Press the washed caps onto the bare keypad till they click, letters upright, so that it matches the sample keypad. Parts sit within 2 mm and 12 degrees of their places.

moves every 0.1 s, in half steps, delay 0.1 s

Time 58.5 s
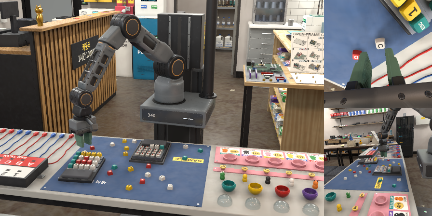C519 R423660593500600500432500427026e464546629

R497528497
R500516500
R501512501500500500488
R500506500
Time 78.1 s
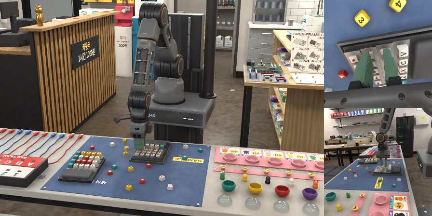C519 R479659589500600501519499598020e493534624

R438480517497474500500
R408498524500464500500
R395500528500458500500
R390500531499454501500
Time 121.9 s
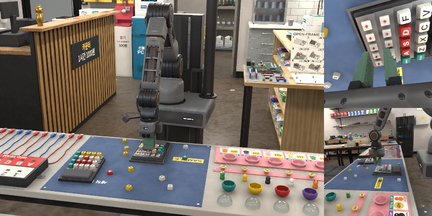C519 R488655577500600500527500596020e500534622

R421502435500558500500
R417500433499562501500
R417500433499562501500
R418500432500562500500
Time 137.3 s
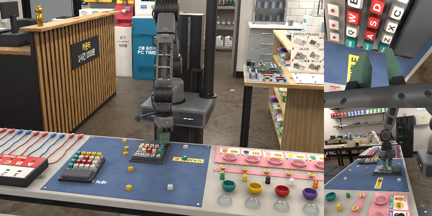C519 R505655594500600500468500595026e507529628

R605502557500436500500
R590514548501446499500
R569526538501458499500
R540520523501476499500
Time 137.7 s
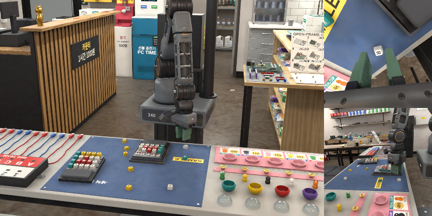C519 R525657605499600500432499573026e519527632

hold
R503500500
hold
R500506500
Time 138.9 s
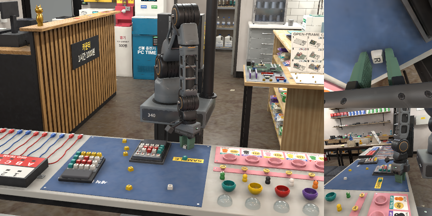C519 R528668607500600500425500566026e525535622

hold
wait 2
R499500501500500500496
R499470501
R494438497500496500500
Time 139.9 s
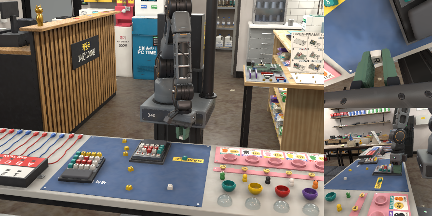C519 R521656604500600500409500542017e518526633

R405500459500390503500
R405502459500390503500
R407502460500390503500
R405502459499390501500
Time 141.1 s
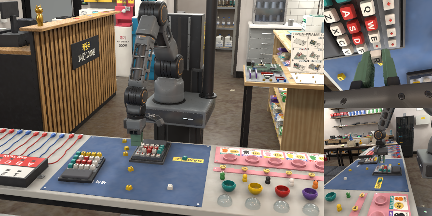C519 R477655586500600500480500402017e493532626

R500518500500498500500
R499534501
R497532500
R499520501
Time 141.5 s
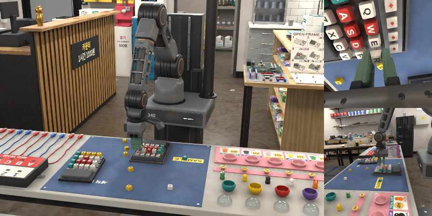C519 R477659586500600500481500402017e492534624

R500508500
hold
hold
hold
R500500500500500500510
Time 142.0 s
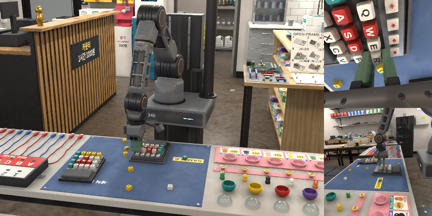C519 R476661586500600500481500402017e491536622

R500500500500500500503
hold
hold
hold
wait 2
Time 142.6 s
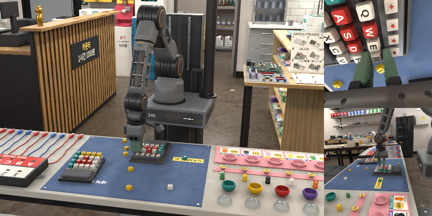C519 R476661586500600500481500402020e491536622

hold
R500484500
R500472497
R499480487
R496500479
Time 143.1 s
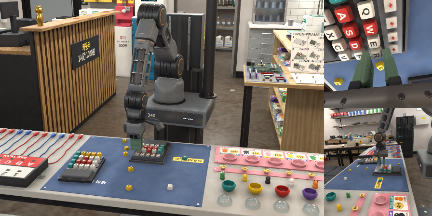C519 R476658586500600500481500402020e492534624

R496522482
R497534492
R500530500
hold
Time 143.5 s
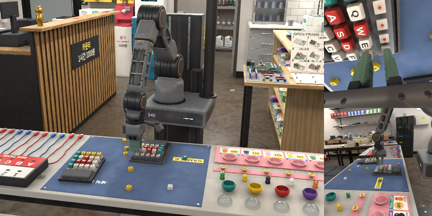C519 R476659583500600500481500402021e492536622

hold
R500496500
R497470503499504501505
R489468523497526503500
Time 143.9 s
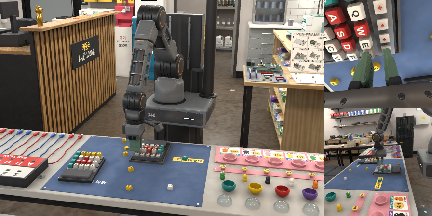C519 R476659583501600501481501402020e492536622

R476486549499552501500
R466502568500574500500
R460504576500582500500
R466512571499574501500
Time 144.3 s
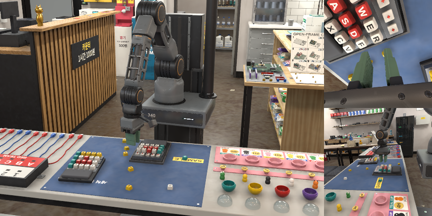C519 R472655591501600500451501413026e490532628

R473524555500560500500
R486520531501534501500
R494508511501512501500
hold
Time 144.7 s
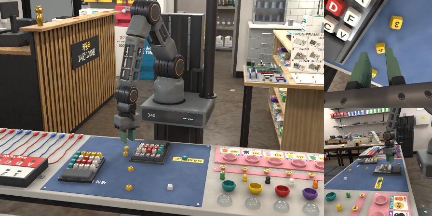C519 R466659603500600500419500441026e485531631

hold
R496526496
R493548493500498500500
R494548494
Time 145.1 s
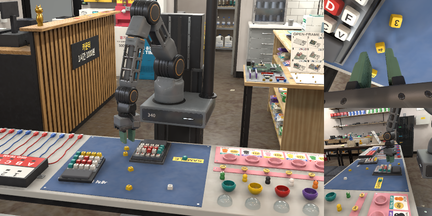C519 R466660603500600500419500442026e484533630

R499528499
R501516501
R500512500500500500488
R499506499
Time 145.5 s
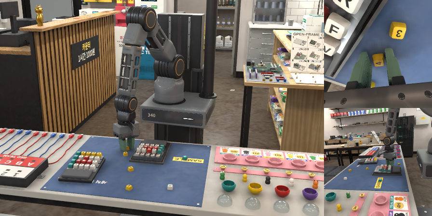C519 R465668602500600500419500441026e481538625

hold
hold
hold
hold
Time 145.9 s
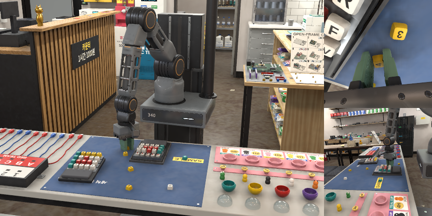C519 R465668602500600500419500441017e481538625

R497500500
R497470500500500500496
R500436497500504500500
R507430490500528500500
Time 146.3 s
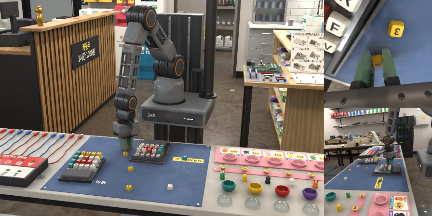C519 R465664602500600500419500441017e482537626

R511450480500558500500
R516476470500584500500
R517492466500598500500
R518500465499604499500
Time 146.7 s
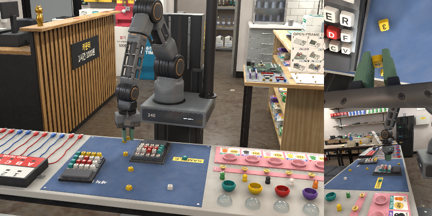C519 R467655597499600500402500483017e488530632

R518502465499606499500
R520502466499606499500
R521500465500606500500
R520500463500606500500
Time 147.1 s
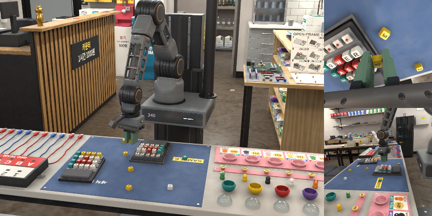C519 R471655590500600500416500555017e490532628

R520500463499606499500
R518498465499606499500
R518496468500604500500
R516494470500590500500
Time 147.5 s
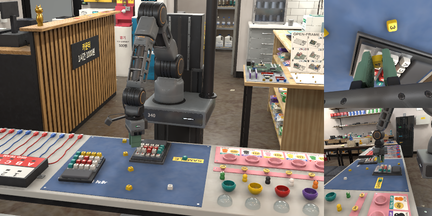C519 R475655583500600500477500597017e492533625

R513496476499570499500
R507498487499540499500
hold
R500500500500502500500
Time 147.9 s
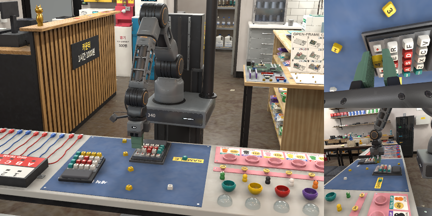C519 R478654579500600500519500598017e494534623

hold
hold
R499518499
R497534497
R497534497
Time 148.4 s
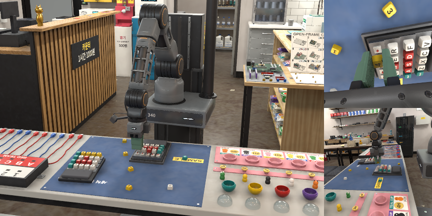C519 R478657579500600500519500598017e494535622

R499520501
hold
R500502500
hold
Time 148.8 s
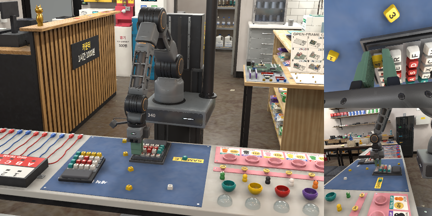C519 R477660578500600500519500598017e492538620

hold
R500500500500500500510
R500500500500500500503
hold
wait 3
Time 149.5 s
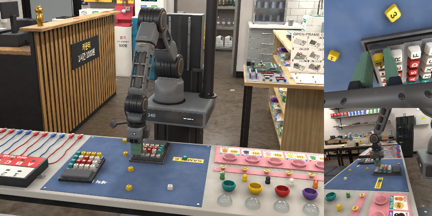C519 R477660578500600500519500598020e492538619

hold
R500484500
R500472497
R497478486
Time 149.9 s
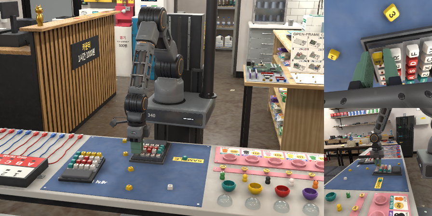C519 R477658578500600500519500598020e493537620

R496498476
R496522482
R499536493
R500530500
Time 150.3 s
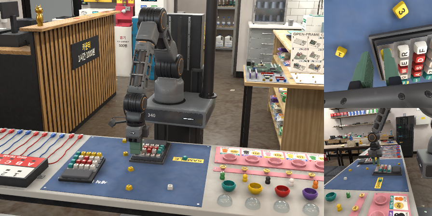C519 R477658575500600500519500598021e493538619

hold
hold
R500496500
R497470503497498500505
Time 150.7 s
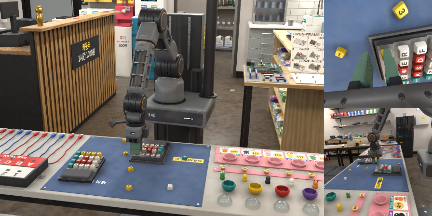C519 R477658575500600501519499598020e493539619

R487470516497482500500
R474490531499466501500
R460506542500452500500
R456506547500444500500
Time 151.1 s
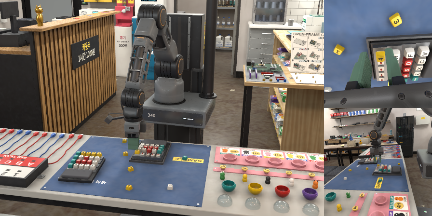C519 R473655579500600500503500600026e492535623

R460514545500450500500
R470524535499460501500
R483520520500476500500
hold
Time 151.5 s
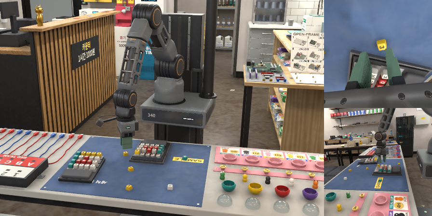C519 R466658588500600500470500595026e487535625

hold
hold
R490526501500498500500
R483548500500496500500
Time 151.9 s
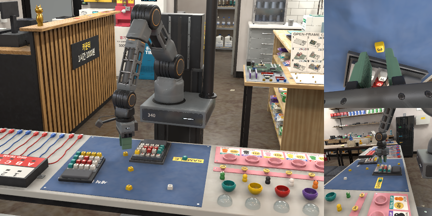C519 R465659588500600500468500595026e486536625

R486548500
R494528500
R500516500
R499512499499500501488
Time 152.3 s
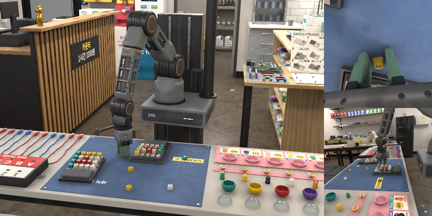C519 R463667588501600500467500594026e482541621

hold
hold
R500506500500500500500
hold
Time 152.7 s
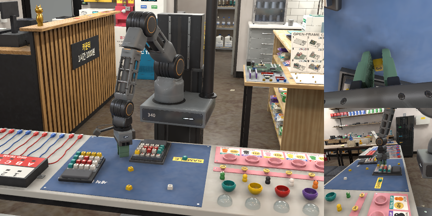C519 R463668588500600500467500594017e482542620

hold
R501500499500500500496
R501470499
R503436497500496500500
R508430494500474500500
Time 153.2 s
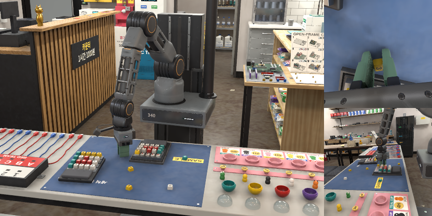C519 R463666588500600500467500594017e482541621

R517450492500446500500
R523476489500420500500
R527492487500408500500
R528500486500402500500
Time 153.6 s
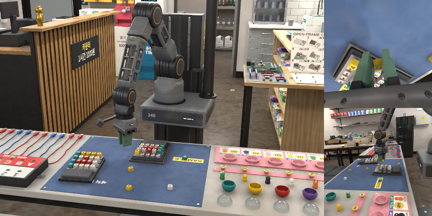C519 R466655586500600500436500577017e488534627

R528500486500402500500
R528500486500402500500
R528500486500400500500
R530502485500400500500
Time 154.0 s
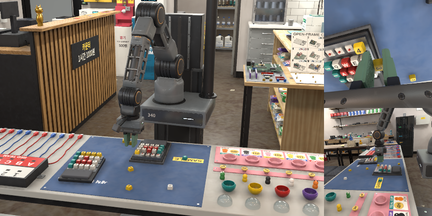C519 R472655583500600500402500518017e491534625

R528500486500402500500
R528500486500402500500
R528500486500400500500
R530498487500400500500
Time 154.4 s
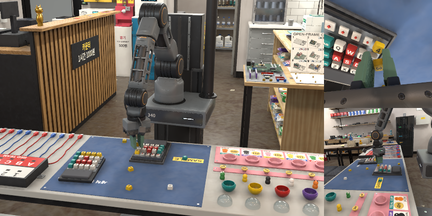C519 R478655580500600500414500449017e494534624

R530496487500404500500
R524494487500416500500
R518496490500436500500
R510498496500464500500
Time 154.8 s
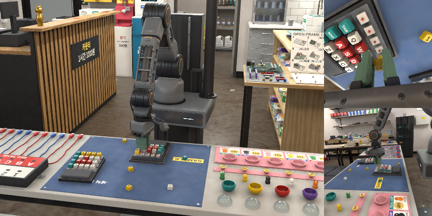C519 R484654578500600500465500406017e497534623

R504498499500486500500
R500500500
hold
R499504501
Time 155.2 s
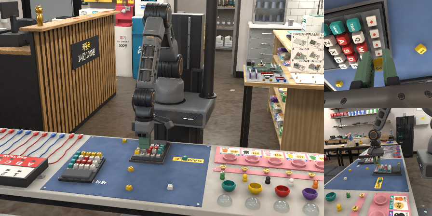C519 R485654577500600500481500402017e498534622

R497518500
R497534500
R497534500
R499522501
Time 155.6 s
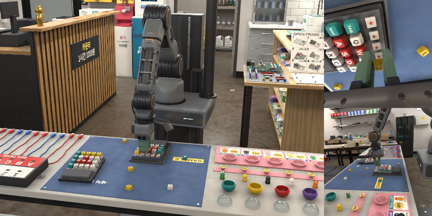C519 R484658577500600500481500402017e497536620

hold
hold
hold
R500500500500500500510
R500500500500500500503
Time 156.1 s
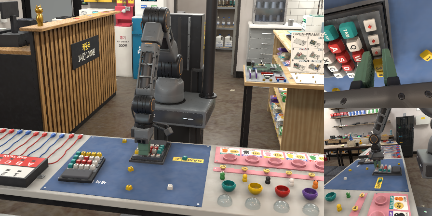C519 R484660577500600500481500402017e496538619

hold
hold
hold
hold
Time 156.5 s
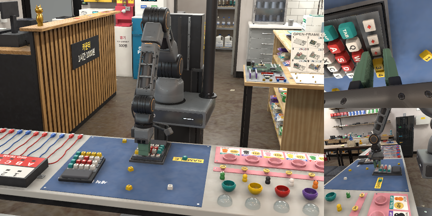C519 R484661577500600500481500402019e496538619

hold
R500484500
R500470497
R497476486
R496498476
